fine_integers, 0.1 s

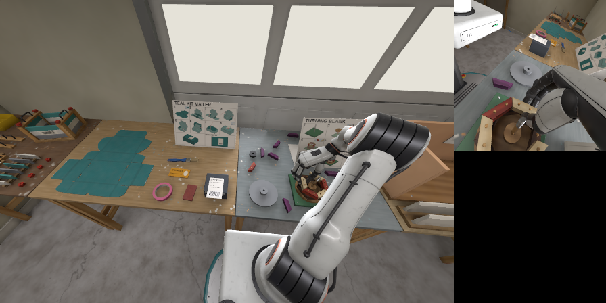R 470 -202 85, -26 0 -97, 1 100 0, 17, tips 21 48 177, 33 86 178, 9 86 177, -14 61 79, -31 59 72. Base. Camera 19 162 799, 65 6 -76, 9 -100 0
46983,-20202,8484,-92,-28809,35,1684,2129,4813,17650,3295,8608,17767,889,8646,17683,-1428,6120,7927,-3118,5940,7213,0,0,0

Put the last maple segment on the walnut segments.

47132,-20126,8217,-65,-28804,75,193,2251,6306,17209,3220,7869,17567,812,7957,17473,-1470,6090,7911,-3060,5934,7220,-1,-2,0
